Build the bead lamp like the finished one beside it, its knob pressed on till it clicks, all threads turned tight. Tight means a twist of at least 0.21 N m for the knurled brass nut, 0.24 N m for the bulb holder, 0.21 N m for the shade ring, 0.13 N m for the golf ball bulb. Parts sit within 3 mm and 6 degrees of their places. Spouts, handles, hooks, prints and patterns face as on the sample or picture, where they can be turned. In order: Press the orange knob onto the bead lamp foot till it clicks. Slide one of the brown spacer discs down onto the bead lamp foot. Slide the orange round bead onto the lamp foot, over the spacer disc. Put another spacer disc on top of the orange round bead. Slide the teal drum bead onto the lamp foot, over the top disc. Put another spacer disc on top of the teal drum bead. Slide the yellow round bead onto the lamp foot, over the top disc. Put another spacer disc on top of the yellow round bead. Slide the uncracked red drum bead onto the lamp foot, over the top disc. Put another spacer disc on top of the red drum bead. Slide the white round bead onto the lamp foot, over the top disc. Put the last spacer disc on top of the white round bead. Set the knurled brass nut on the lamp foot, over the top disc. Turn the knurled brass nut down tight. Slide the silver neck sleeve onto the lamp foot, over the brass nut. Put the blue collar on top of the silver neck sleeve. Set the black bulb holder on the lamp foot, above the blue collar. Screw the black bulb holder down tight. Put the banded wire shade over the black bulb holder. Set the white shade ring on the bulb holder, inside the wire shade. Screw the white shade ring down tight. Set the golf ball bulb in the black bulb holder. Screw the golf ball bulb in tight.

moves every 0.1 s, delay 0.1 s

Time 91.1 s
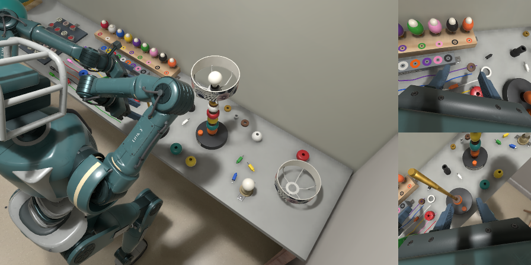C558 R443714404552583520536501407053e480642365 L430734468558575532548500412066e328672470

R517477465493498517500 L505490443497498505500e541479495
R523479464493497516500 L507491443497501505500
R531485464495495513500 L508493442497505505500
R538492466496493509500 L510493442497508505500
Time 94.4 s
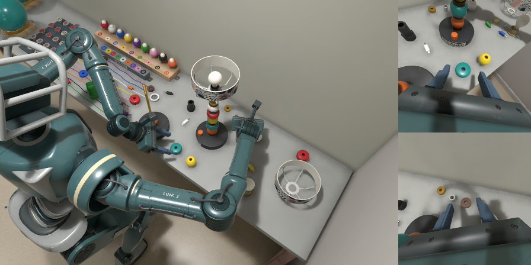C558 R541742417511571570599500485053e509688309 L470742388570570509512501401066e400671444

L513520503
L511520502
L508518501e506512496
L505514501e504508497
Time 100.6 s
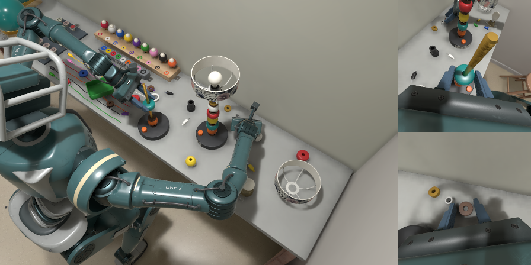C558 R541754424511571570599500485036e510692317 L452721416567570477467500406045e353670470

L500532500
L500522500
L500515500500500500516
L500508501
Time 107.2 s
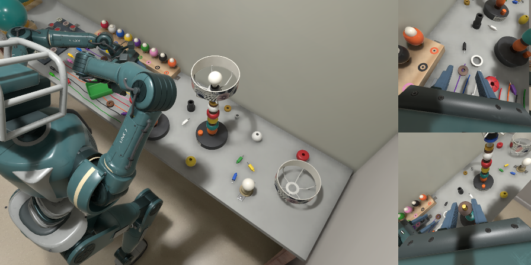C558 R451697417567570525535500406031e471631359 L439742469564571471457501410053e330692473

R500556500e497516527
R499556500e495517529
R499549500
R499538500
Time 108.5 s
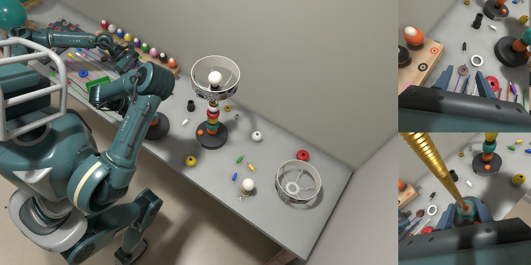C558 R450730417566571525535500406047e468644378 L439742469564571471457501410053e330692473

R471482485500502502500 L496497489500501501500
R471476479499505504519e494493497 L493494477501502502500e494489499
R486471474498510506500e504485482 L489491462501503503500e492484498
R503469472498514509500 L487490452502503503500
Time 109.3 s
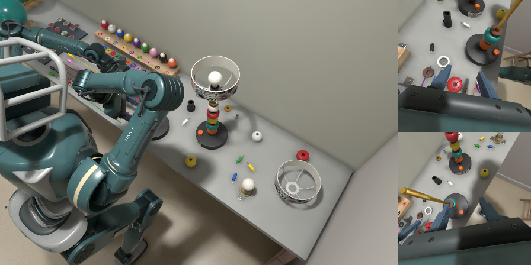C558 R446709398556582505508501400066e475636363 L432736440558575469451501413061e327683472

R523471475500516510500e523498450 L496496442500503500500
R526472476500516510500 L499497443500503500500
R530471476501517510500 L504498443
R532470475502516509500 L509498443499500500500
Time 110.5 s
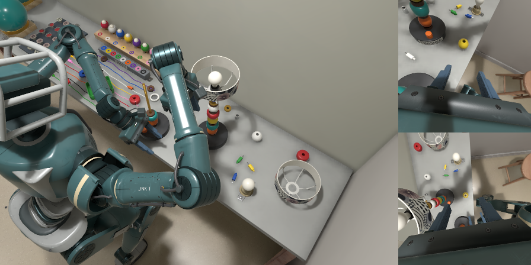C558 R492676371523596487451500413066e494646309 L460735381565573477466501406061e385680460

R557494494498498496500e500501496 L554504487499486498500e538511466
R558498496498497495500e504505501 L549507489500487498500e532511467
R559502499497495494500e507508505 L534512493500491498500e521512476
R559506501497494492500 L517516498
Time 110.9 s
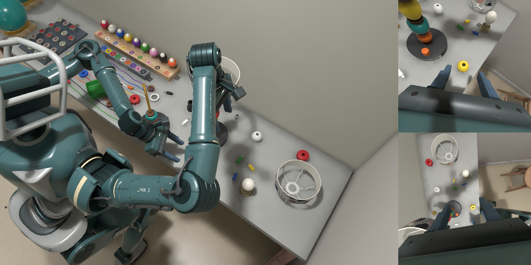C558 R516673369527595485453500412066e494647306 L482737376570571489484500401061e401684445

R557510503497494492500 L505511502
R556515504496495492500 L501505502
R555520506496496491500
R553524508497497491500
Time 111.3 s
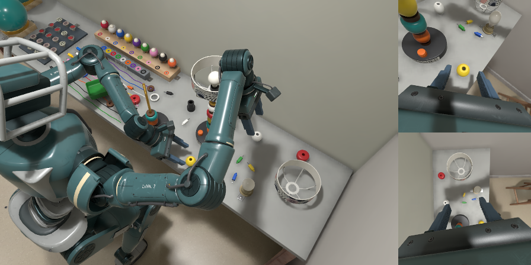C558 R539678370537591483459499409066e497651309 L484740375570570490485500401061e404688443

R550528509497497491500
R547532510496498491500e512517516
R542536512497499491500e514523517
R540539512497500491500e513523519
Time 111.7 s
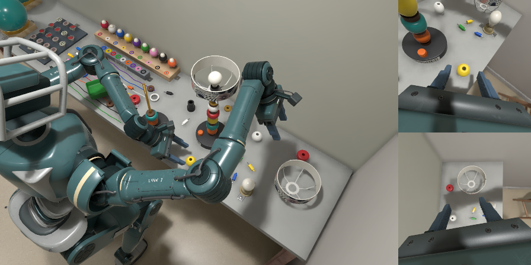C558 R559690373547586480462499408066e502656315 L484740376570570490485501401061e404688443

R537542513497500491500e512523521
R533543515497501492500e510522523
R530546516497502492500
R529546516497502492500
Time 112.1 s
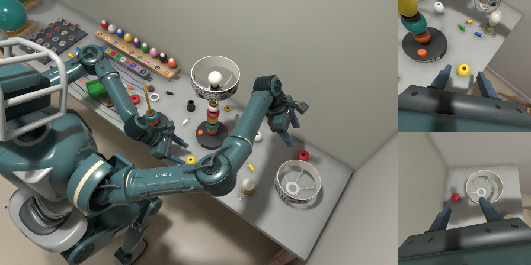C558 R574708378554580476460500409066e507665323 L484740376570570490485501401061e404688443

R528548516497501492500e506525531
R526548516497501493500e504529533
R524547515497502493500
R521544514498501494500
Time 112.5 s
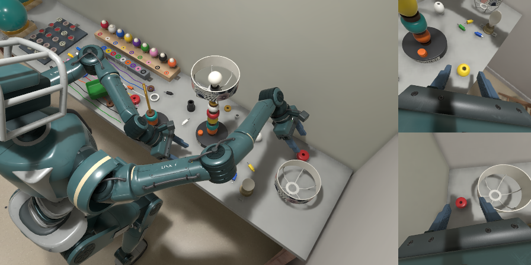C558 R585728383560574470456499410066e509675336 L484741376570570490485501401061e404688443

R513536511499500496500
R506527507
R501514506500499499500
R500505503
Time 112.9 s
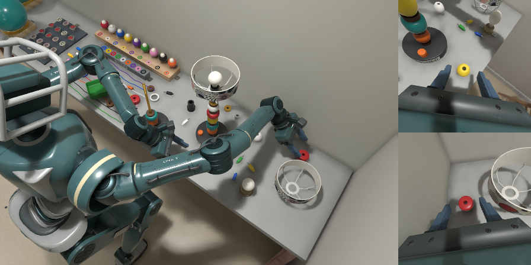C558 R590742386563571468455500411066e508685346 L484740376570570490485501401061e404688443

hold
hold
hold
L506508499
L511516498
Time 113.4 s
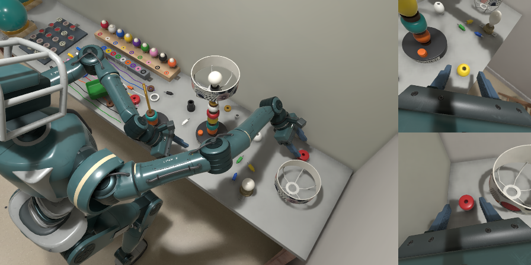C558 R590743386563571469455500410066e508686347 L484741376570570490485500401061e404688443

L513520497
L512520498
L509519499
L506515500
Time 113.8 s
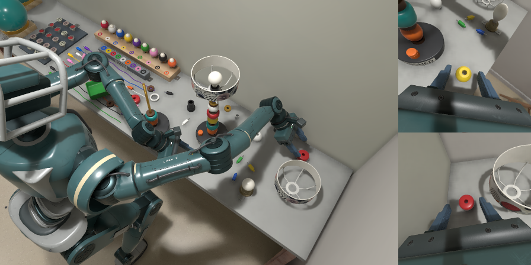C558 R590743386563571469456500410066e508686347 L489749375570570490485500401061e406693439

L502509500
hold
hold
L500500500500500500472
hold
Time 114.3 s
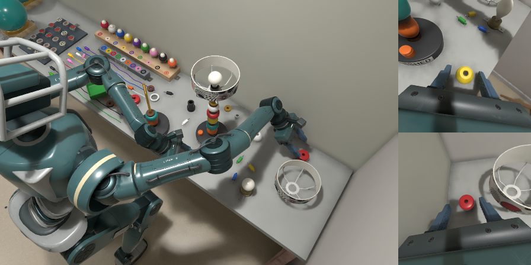C558 R590743386563571469456500410066e508686347 L490752375570570490485501401061e407696438

hold
hold
hold
hold
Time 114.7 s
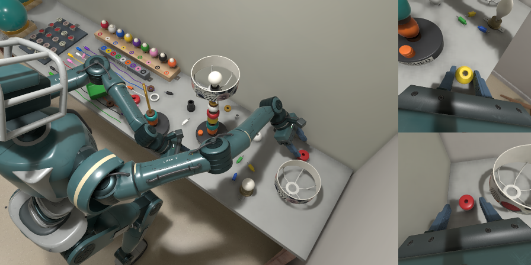C558 R590743386563571469456500410066e508686347 L490752375570570490485501401039e407696438

hold
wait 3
L500487500e500490501
L498474501e499481503
R500500500 L488464504e493475510
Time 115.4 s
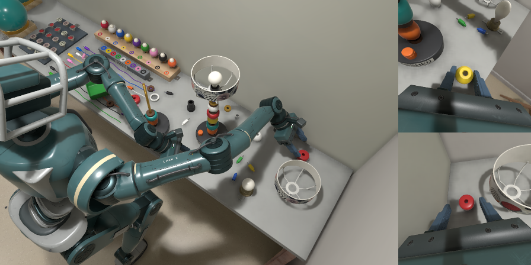C558 R590743386563571469456500410066e508686347 L490749375570570490485501401039e407695438

L477460509e486472518
L469458513
L465459514500501500500
L462461515
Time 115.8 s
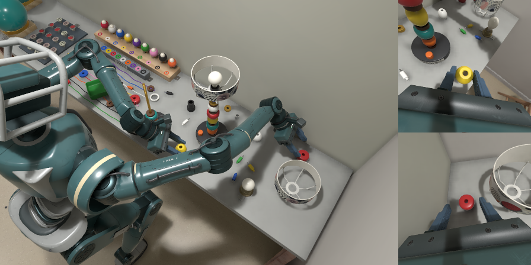C558 R590743386563571469456500410066e508686347 L480732378571570490485501401039e401683445

L461462516500502500500
L462463518500503501500e465476524
L462464519500503501500e461476523
L462465521500504501500e456478522
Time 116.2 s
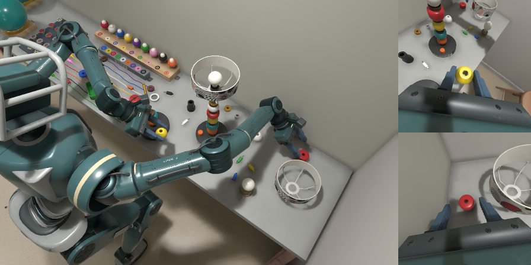C558 R590743386563571469456500410066e508686347 L464716385570570487482500402039e388674456

L462466523500505501500e452485522
L463466527500506502500
L465467529500507502500
L471467533500507502500
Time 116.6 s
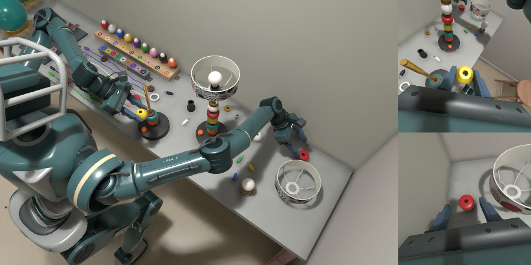C558 R590743386563571469456500410066e508686347 L448702395568571482475500403039e369667465

L477467537500506501500
L487468540500504500500
L496471540500503499500
L502478532500501498500
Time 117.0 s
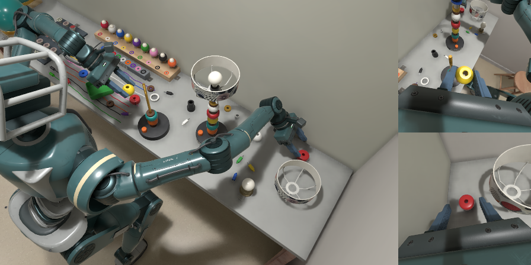C558 R590743386563571469456500410066e508686347 L440688411566572477467500405039e350668470

L504485523499500498500
L503492512
hold
hold
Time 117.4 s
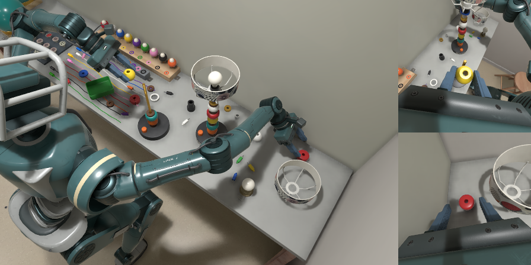C558 R590743386563571469456500410066e508686347 L441683419567570476467500406039e345670471

L500500500
L501500500
L509500497
L519501493
L525501491
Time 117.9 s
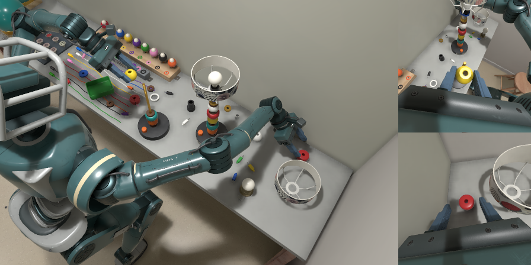C558 R590743386563571469456500410066e508686347 L444683418567570476467500406039e347670471

L524502492
L516505495
L508508497
L502509499
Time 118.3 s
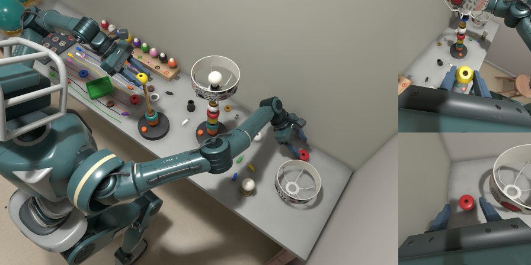C558 R590743386563571469456500410066e508686347 L452684415567571476467500406039e356669469

L500508500e498500500
L500505500
L500501500
hold
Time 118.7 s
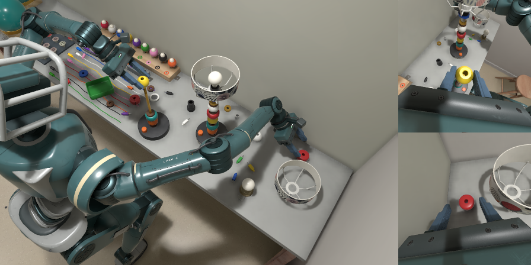C558 R590743386563571469456500410066e508686347 L452687415567570477467500406039e356669469

hold
L500512500
L500525500
L500540501
L500548500
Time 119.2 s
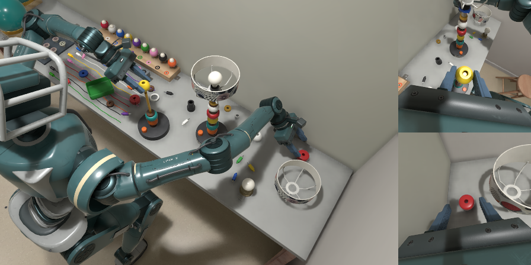C558 R590743386563571469456500410066e508686347 L452694415567570476467500406039e355672470

L500554500
L500553500
L499546500
L499535500e499515501
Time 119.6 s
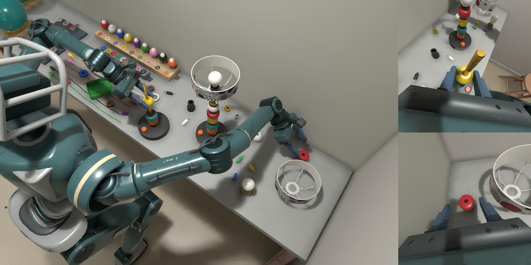C558 R590743386563571469456500410066e508686347 L452716415567570476467500406039e355683472

L500525500
L500517500500500500516
L500509500
hold
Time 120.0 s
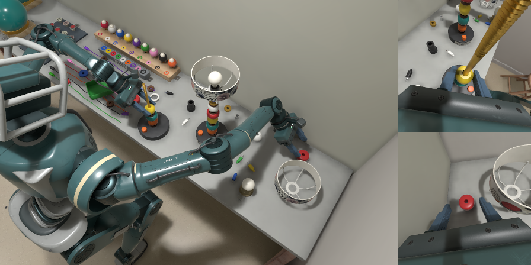C558 R590743386563571469456500410066e508686347 L452726415567570476467500406039e354689472

L500500500
hold
hold
hold
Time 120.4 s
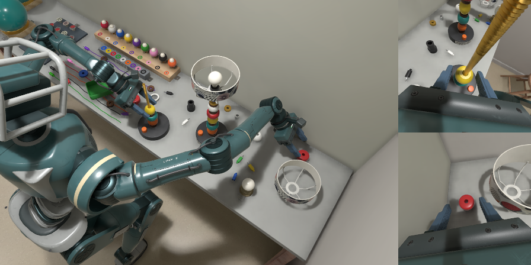C558 R590743386563571469456500410066e508686347 L452726415567570476467500406055e354689472

hold
L491496504
L480492508
L468487512
L464486517
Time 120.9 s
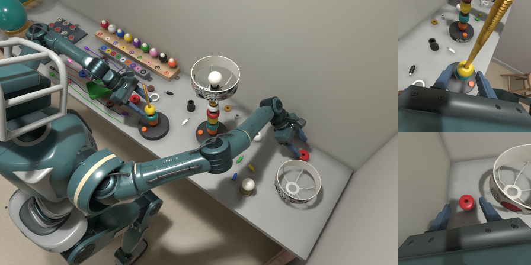C558 R590743386563571469456500410066e508686347 L447724417567570476467500406055e350689473

L469493528501501500500
L480503538501502500500
Re500500499 L492512545500503501500e470508496
L500516548500503501500e482508498
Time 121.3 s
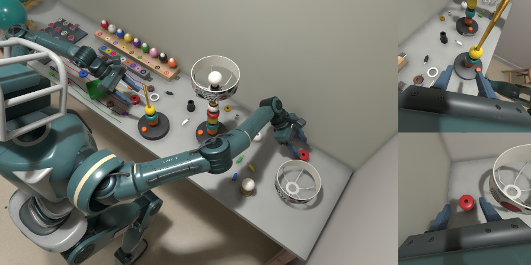C558 R590743386563571469456500410066e508686347 L436722430567570476465501406055e331689473

L504518548500503500500
L505519548500503500500
L505519549500503500500
L505519547501503500500
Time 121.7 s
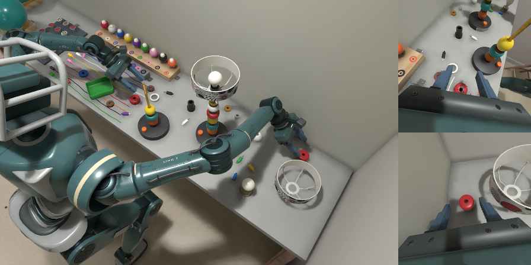C558 R590743386563571469456500410066e508686347 L437729451565570472461500408055e326693472

L504520544501503500500
L503520538
L502520524500501500500
L501518509
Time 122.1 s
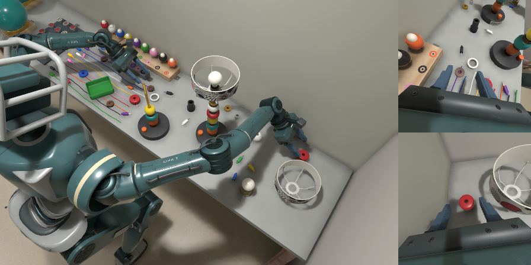C558 R590743386563571469456500410066e508686347 L439738468564571471458500409055e328699472

L500511501
L500505500
hold
hold
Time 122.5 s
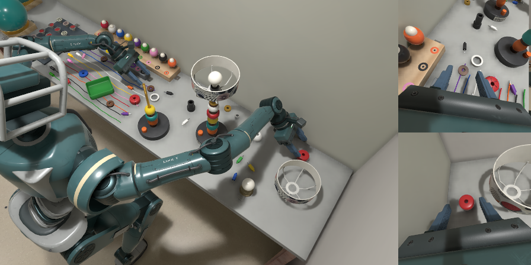C558 R590743386563571469456500410066e508686347 L439742469564571470458501409055e329701472

L505507497
L511515495
L513521494
L511521494
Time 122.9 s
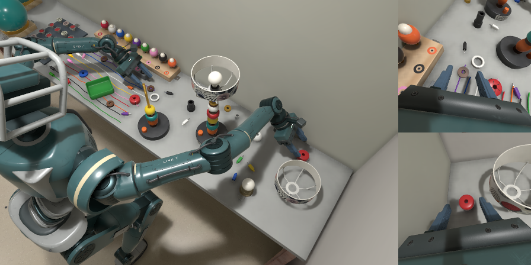C558 R590743386563571469456500410066e508686347 L442746467564571470458500409055e331703472

L508518496
L505515498
hold
L501503499
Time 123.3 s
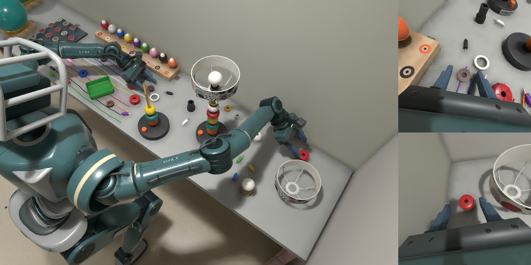C558 R590743386563571469456500410066e508686347 L445753466564571470458500409055e335706472

L500500500
L500500500500500500470
hold
hold
hold
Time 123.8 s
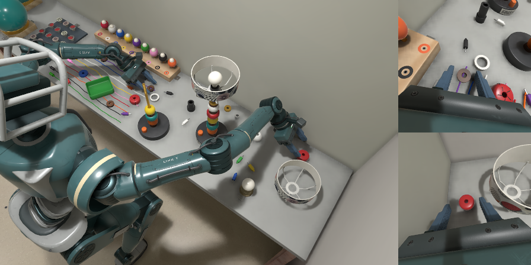C558 R590743386563571469456500410066e508686347 L445753466564571470458501409045e335707472

hold
hold
hold
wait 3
L500490500
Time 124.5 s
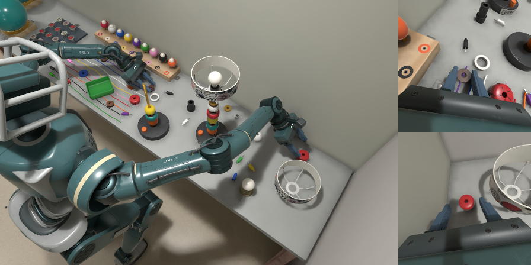C558 R590743386563571469456500410066e508686347 L445753466564571470458501409031e335707472

L500478499e498487502
L500465492e498480503
L500458484500501500500
L500457476500502500500
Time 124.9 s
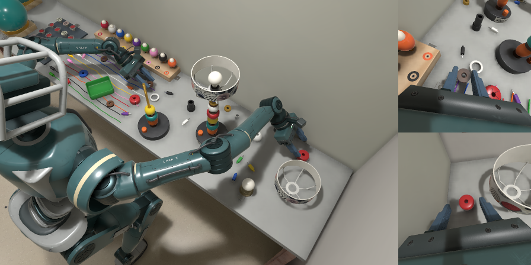C558 R590743386563571469456500410066e508686347 L445743464564571470458501409031e334702472

L500458471500502500500
L500459468
L500458467500502500500
L499458467
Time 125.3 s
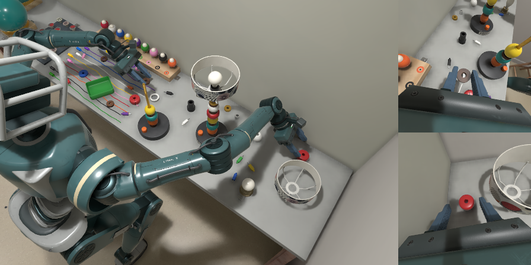C558 R590743386563571469456500410066e508686347 L445725452564571469456501410031e334694473

L500458468500502500500
L500459468500502500500e510475499
L500459467499502500500
L500459468499502500500
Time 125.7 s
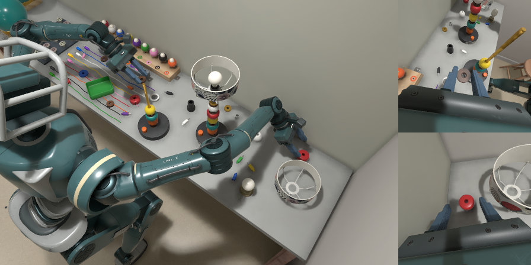C558 R590743386563571469456500410066e508686347 L445707438563571468454501411031e337685473

L500459468
L500460469500502500500
L500464472
L500472478
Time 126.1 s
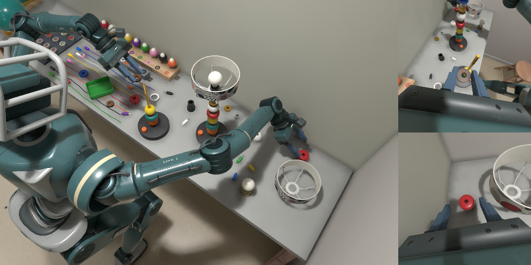C558 R590743386563571469456500410066e508686347 L444691425562571466451500413031e343675472

L500481485500501500500
L500490493
hold
hold
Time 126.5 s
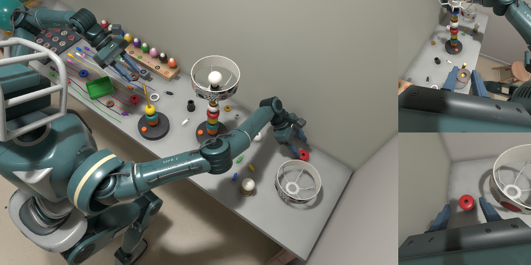C558 R590743386563571469456500410066e508686347 L444683419561571465451500413031e347669470

hold
hold
L508501496
L515502492
L519502489
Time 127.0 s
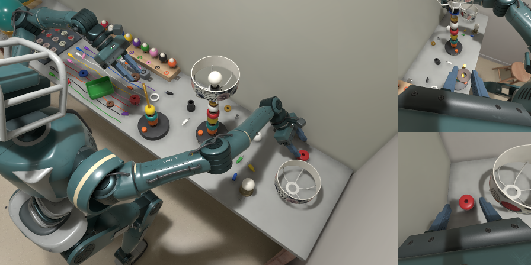C558 R590743386563571469456500410066e508686347 L446684418561571465450500413031e348669470

L517503491
L511506495
L504508498
L500508500
